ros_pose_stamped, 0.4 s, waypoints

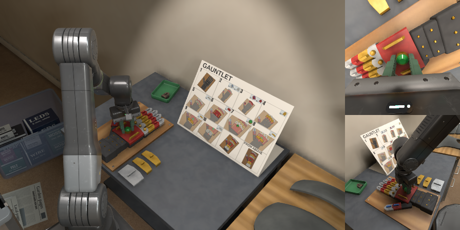R 418 290 53, 0 0 -100, -94 35 0, 29. Base. Camera -113 -556 1057, 49 53 -69, 73 -68 0
pose: {position: {x: 0.4181, y: 0.2896, z: 0.0528}, orientation: {x: -0.571, y: 0.821, z: 0.000, w: 0.001}}
gripper: {position: 0.0288}
base: {forward: 0.0000, left: 0.0000, turn_left: 0.000}

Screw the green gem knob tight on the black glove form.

pose: {position: {x: 0.4181, y: 0.2894, z: 0.0542}, orientation: {x: -0.488, y: 0.873, z: 0.000, w: 0.000}}
gripper: {position: 0.0438}
